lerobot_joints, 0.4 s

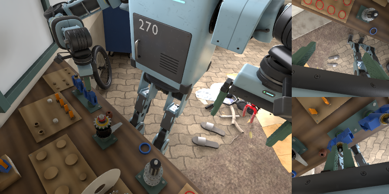R joints 63 43 -72 125 66 -98 105, 323 -169 945, 0 0 -100, -48 -88 0, 12. L joints -10 107 27 126 109 -88 42, 307 380 1149, 0 0 -100, 0 -100 0, 110. Torso joints 519. Base. Camera 626 336 1427, -60 -40 -69, -62 78 8
{"right_j1.pos": 62.6, "right_j2.pos": 43.3, "right_j3.pos": -72.0, "right_j4.pos": 125.5, "right_j5.pos": 66.0, "right_j6.pos": -98.3, "right_j7.pos": 105.3, "right_grip.pos": 11, "left_j1.pos": -9.7, "left_j2.pos": 107.1, "left_j3.pos": 27.1, "left_j4.pos": 126.2, "left_j5.pos": 108.8, "left_j6.pos": -87.9, "left_j7.pos": 42.4, "left_grip.pos": 100, "t1.pos": 519.0, "forward.pos": 0.0, "left.pos": 0.0, "turn_left.pos": 0.0}

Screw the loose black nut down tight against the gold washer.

{"right_j1.pos": 57.8, "right_j2.pos": 42.3, "right_j3.pos": -66.5, "right_j4.pos": 125.6, "right_j5.pos": 63.7, "right_j6.pos": -101.6, "right_j7.pos": 143.5, "right_grip.pos": 20, "left_j1.pos": -9.8, "left_j2.pos": 107.1, "left_j3.pos": 27.0, "left_j4.pos": 126.2, "left_j5.pos": 108.8, "left_j6.pos": -87.8, "left_j7.pos": 42.4, "left_grip.pos": 100, "t1.pos": 519.2, "forward.pos": 0.2, "left.pos": -0.1, "turn_left.pos": 0.0}
